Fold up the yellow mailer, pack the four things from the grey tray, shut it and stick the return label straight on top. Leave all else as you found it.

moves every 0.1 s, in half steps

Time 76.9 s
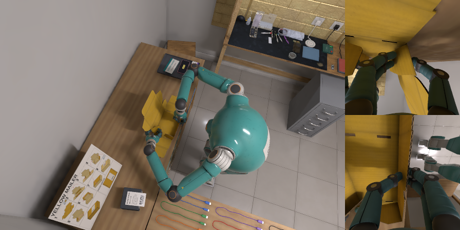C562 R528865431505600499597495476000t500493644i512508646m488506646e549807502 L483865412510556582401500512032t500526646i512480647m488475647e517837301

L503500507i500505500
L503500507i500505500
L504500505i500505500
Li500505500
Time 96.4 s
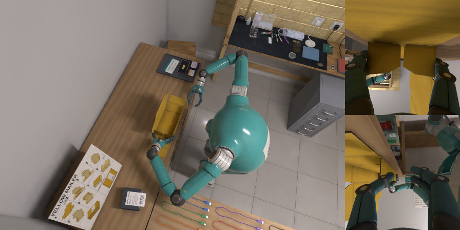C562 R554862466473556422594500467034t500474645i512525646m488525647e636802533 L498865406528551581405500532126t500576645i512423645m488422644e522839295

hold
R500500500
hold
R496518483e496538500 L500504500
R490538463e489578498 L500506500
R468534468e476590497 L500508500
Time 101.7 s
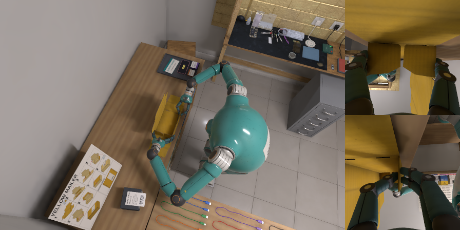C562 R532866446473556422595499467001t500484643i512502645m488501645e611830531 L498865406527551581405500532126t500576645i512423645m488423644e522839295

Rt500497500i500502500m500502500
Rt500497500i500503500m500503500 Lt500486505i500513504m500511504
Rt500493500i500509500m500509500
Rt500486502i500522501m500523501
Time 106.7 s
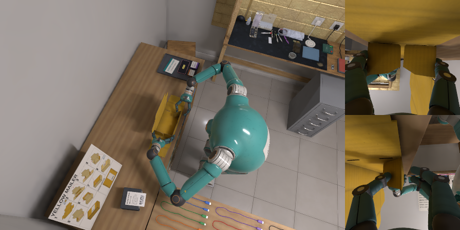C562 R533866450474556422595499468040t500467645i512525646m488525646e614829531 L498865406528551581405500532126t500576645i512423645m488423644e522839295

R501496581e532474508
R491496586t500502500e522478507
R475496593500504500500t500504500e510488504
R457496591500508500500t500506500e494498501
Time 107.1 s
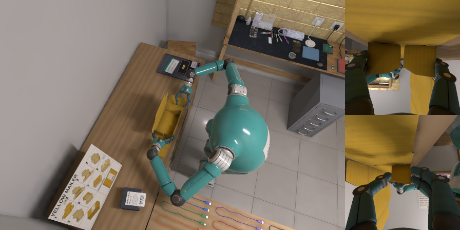C562 R531865468473556422594499467038t500469645i512525646m488525646e619825533 L498865406528551581405500532126t500576645i512423645m488423644e522839295

R440500581500510500500
R422500565502510501500
R409504547500510500500
R402506536500510500500e419522482
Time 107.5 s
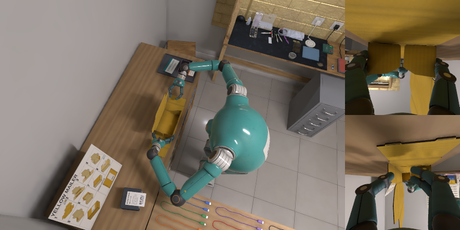C562 R515865483468556424592499461034t500473645i512525646m488525646e609829531 L498865406527551581405500532126t500576645i512423645m488423644e522839295

R398508531500510500500e414516479
R401508523502510501500 Li500511504
R411510503500510500500
R438508478500510500500
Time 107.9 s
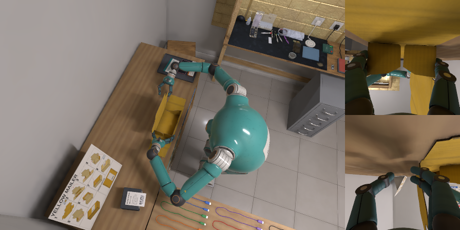C562 R494867487463556426589499455034t500474645i512525646m488525646e591833526 L498865406528551581405500532126t500576645i512423645m488423644e522839295

R492508453503510499500
R536506442502508501500
R554504451e557494519
R547500459500502500500m500501501
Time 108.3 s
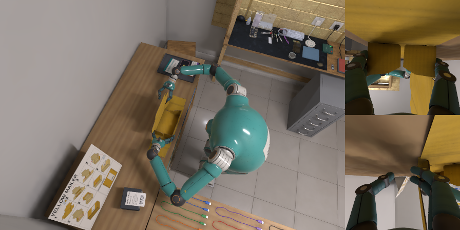C562 R498869477459556428587500450034t500474645i512525646m488524646e596833527 L498865406527551581405500532126t500576645i512423645m488423644e522839295

R534498457
R519498451
R502494447
R489492446
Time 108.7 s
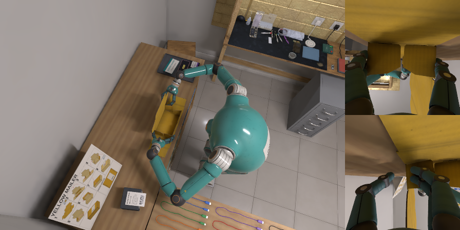C562 R502868467459557429587500450033t500474645i512525646m488523646e599833528 L498865406528551581405500532126t500576645i512423645m488423644e522839295

R482492446m500503501
R483494452
R492496476m500504501
hold
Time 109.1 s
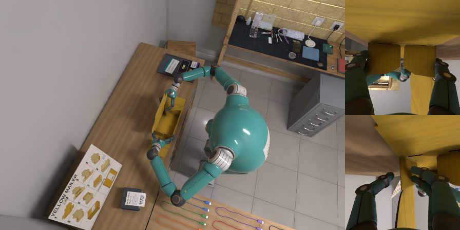C562 R500866459459557428587500450035t500474645i512525646m488526647e594834526 L498865406527551581405500532126t500576645i512423645m488424644e522839295

Rm500501500
hold
Rm500499500
Rt500502500i500499500
R498500499t500504500i500496500
R497500498m500499499 L502506501
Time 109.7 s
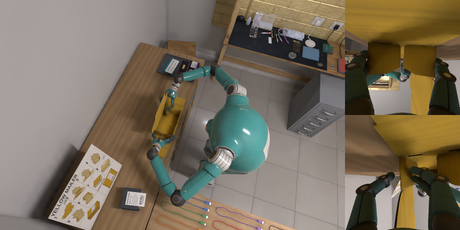C562 R500866458459557428587500450034t500475645i512524646m488528647e594834526 L498865406527551581405500532126t500576645i512423645m488424644e522839295

R498500496t500504500i500496500
R498502496t500504500i500496500
R498500496t500504500i500496500
R498500496t500504500i500496500
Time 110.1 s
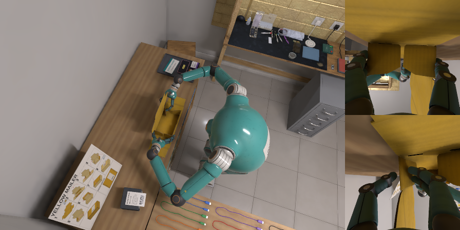C562 R499866458459557428587500450026t500480645i512519646m488527646e594834526 L498865406527551581405500532126t500576645i512423645m488423644e522839295

R498500496t500504500i500496500
Rt500504500i500496500
Rt500504500i500496500
Rt500504500i500499500
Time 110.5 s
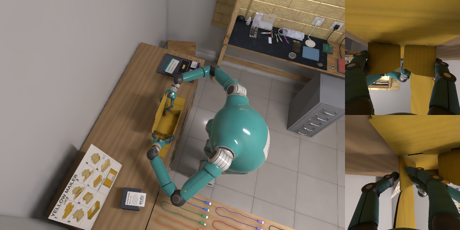C562 R499866457459557428587500450019t500485645i512515646m488527646e593834526 L498865406527551581405500532126t500576645i512423645m488424644e522839295

Rt500504500i500501500
Rt500504500
Rt500504500
Rt500502500
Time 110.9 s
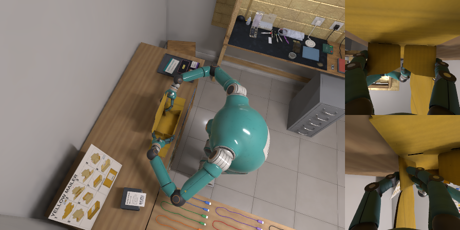C562 R499866457459557429587500450015t500489645i512516646m488527646e593834526 L498865406527551581405500532126t500576645i512423645m488423644e522839295

Rt500508497i500493498m500493499
Rt500517491i500485495m500484496
Rt500525484i500478490m500477492
Rt500522486m500483494
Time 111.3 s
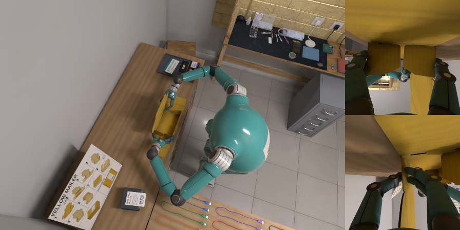C562 R499866457459557429587500450001t500496643i512511645m488517644e593834526 L498865406528551581405500533126t500576645i512423645m488423644e522839295

R501500498i500481490
Rt500522486i500479490m500486495
hold
Rt500523485i500478489m500485494
Rt500520488i500481491m500487495
Rt500509496i500492497m500494498
Rt500499500i500501500m500501500
Rt500498500i500502500m500502500
Rt500497499i500503500m500503500
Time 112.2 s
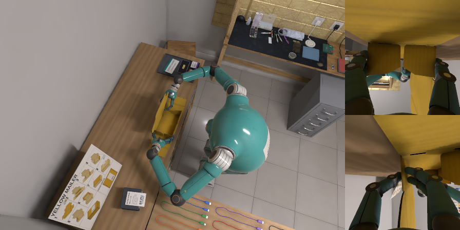C562 R499866457459557428587500450005t500493643i512513645m488518644e593834526 L498865406528551581406500533126t500576645i512423645m488423644e522839295

Rt500497499i500504500m500504500
Rt500487501i500508501m500509502
Rt500484502m500511502
Rt500488502i500505501m500511502
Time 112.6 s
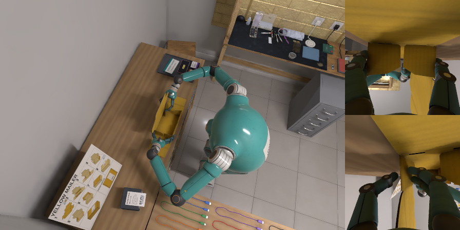C562 R499866457459557428587500450027t500480644i512520646m488528646e593834526 L498865406528551581405500532126t500576645i512423645m488423644e522839295

Rm500509502
Rt500499501i500502501
Rm500504501
Rm500501500
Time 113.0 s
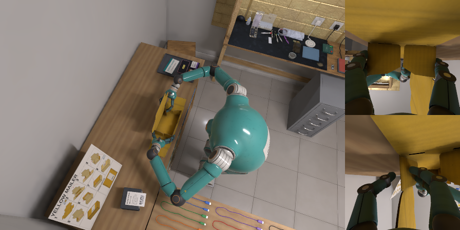C562 R499866457459557429587500450034t500477645i512522647m488535647e593834526 L498865406528551581405500532126t500576645i512423645m488423644e522839295

Rm500499500
Rm500496499
Rm500495499
hold
Rm500496500
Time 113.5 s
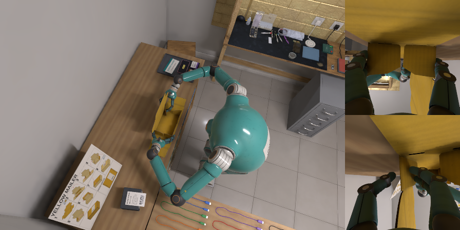C562 R499866457459557429587500450033t500477645i512522647m488532647e593834526 L498865406528551581405500532126t500576645i512423645m488423644e522839295

Rm500496500
Rm500496500
hold
hold
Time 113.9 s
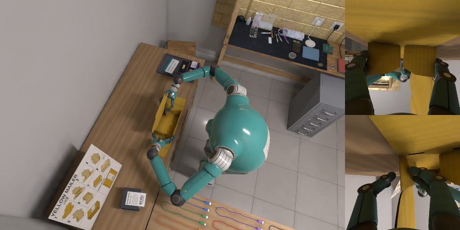C562 R499866457459557429587500450032t500477645i512522647m488530647e593834526 L498865406527551581405500532126t500576645i512423645m488423644e522839295

hold
R508500498
R519498496e515490510
R523498505e520488513
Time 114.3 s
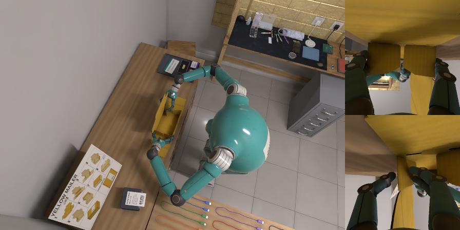C562 R501866457459557429587500450031t500477645i512522647m488528647e595833527 L498865406527551581405500532126t500576645i512423645m488423644e522839295

R519500519e521490511
R517500534m500501500
R517500544m500495500
R528494553
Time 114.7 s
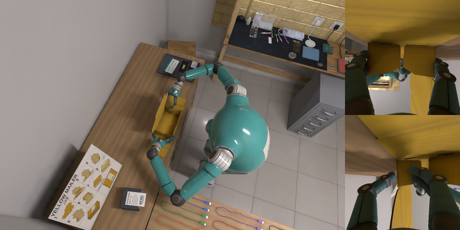C562 R505866463459557429587500450031t500477646i512522647m488528647e600831529 L498865406528551581405500532126t500576645i512423645m488423644e522839295

R541480559m500495500
R550460548m500497500
R550444529e553444521
R545430514e545436519
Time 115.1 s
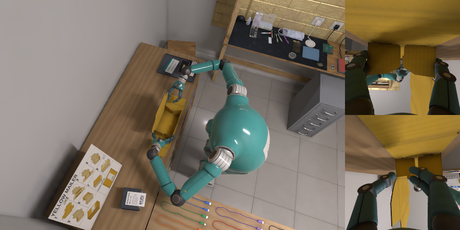C562 R515858473458556429586500450028t500477646i512522647m488523647e612823533 L498865406528551581405500532126t500576645i512423645m488423644e522839295

R539426501500500500500e536438513
R516440470e507462507
R487460442e467490500
R452480451498502499500
